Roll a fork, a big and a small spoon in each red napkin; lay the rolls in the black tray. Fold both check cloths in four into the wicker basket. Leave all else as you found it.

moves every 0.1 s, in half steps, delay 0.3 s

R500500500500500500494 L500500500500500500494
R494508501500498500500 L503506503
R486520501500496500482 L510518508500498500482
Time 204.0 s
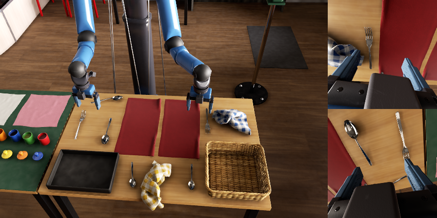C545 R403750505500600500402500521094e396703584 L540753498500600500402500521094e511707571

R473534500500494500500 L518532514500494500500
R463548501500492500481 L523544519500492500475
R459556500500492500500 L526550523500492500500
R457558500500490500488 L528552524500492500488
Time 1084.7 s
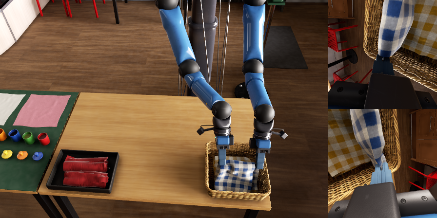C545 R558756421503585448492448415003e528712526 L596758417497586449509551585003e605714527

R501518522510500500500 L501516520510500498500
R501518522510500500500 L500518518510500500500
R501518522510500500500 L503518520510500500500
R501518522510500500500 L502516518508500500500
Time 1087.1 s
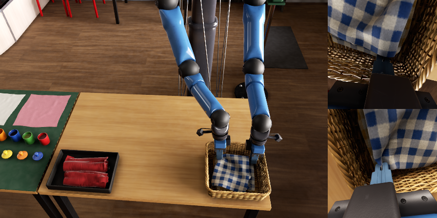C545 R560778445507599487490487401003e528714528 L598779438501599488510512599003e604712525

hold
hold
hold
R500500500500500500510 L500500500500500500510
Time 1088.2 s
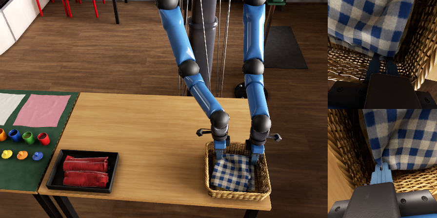C545 R560779446507599488490489401003e528714527 L598779439501599488510512599022e604712525

R499484504 L500484508
R499480504500500500497 L500478510
R499478504 L501474512
R501478504 L501476512500500500503
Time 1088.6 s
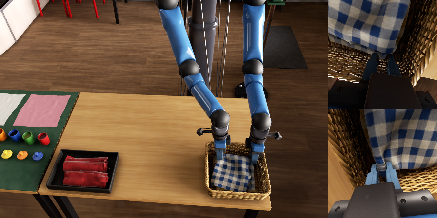C545 R560777446507599489490490401019e528713527 L598777441501599488510512599024e604715527

R501478506 L500476510
R501474506500500500504 L500472508500500500505
R499468504498500500500 L500468508498500500500
R499464502496500499507 L499466506498500500503
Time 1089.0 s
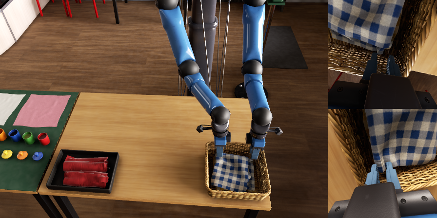C545 R560772447507599489490490401019e528714528 L598771443501599488510512599024e605718530

R499462504494500499500 L499464504498500500500
R497460505494500501506 L499462502496500501500
R497462505494500501500 L499464502494500501500
R499464502492500500504 L499466502494500499505
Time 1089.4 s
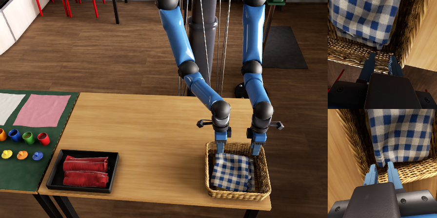C545 R560764448507599486490487401026e527717530 L598764444501599486510513599032e605719531

R499466502492500500500 L499466502496500499500
R499468502494500501504 L499468502494500501503
R498470500494500501500 L499468502494500501500
R498470500494500501500 L500470502494500499500
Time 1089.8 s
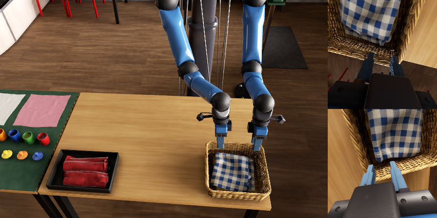C545 R560757448507598481490482402034e527718531 L598757445500598482510517598037e605720532

R498472500496500501500 L498472500494500499500
R499476502496500499504 L498478500496500501500
R498484500 L500482500496500501500
R498490500498500500500 L500488500498500500503
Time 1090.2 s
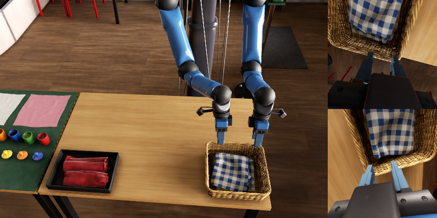C545 R559749449506597477490477403038e528719532 L598750445500597477510523597040e605721533

R498492500
L500498500
hold
R500500500
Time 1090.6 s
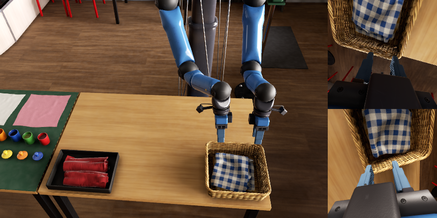C545 R559747449506597475490475404042e528719532 L597747445499597476510524597040e605721533

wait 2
L497508497500500500496
L494518491502500500489
L490526486502500501500
L489532482504500501487
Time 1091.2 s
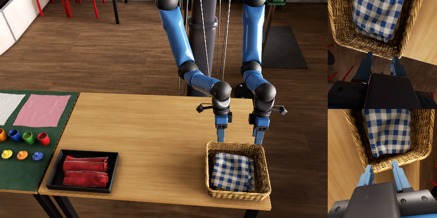C545 R559747449506597475490475404042e528719533 L598747445499597476510524597043e605721533

L489536482504500501500
L490534484504500501493
L490534486504500501500
L490534486504500501493
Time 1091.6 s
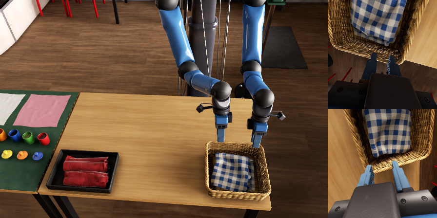C545 R559747449506597475490475404042e528719533 L596753442499598478510522597025e604719531

L493534487504500501500
L494534491504500501500
L494532493504500501500
L494534493504500501497
